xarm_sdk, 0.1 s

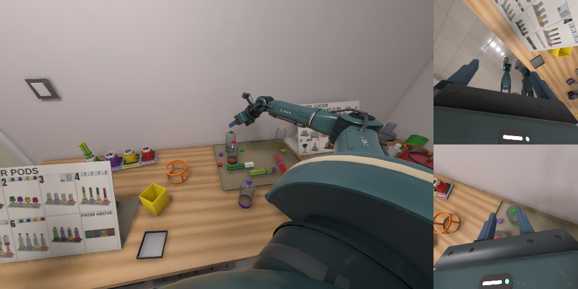R 551 -577 213, 71 4 -70, 5 -100 0, 41. L 473 236 385, 0 0 -100, 0 -100 0, 110. Base. Head -41 36. Camera 95 -57 571, 61 -53 -58, -66 -75 0
right.set_servo_cartesian([551.1, -577.2, 213.3, 179.9, -45.7, 3.0])
right.set_gripper_position(319)
left.set_servo_cartesian([472.5, 236.0, 384.9, -180.0, 0.0, 0.0])
left.set_gripper_position(850)
base.move(0.0, 0.0, 0.0)
head.move(-41.0, 35.8)

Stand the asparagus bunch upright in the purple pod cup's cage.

right.set_servo_cartesian([525.1, -583.3, 212.2, 180.0, -36.3, -11.0])
left.set_servo_cartesian([472.5, 235.9, 385.0, -180.0, 0.0, 0.0])
base.move(0.1, 0.2, 0.0)
head.move(-41.2, 35.8)
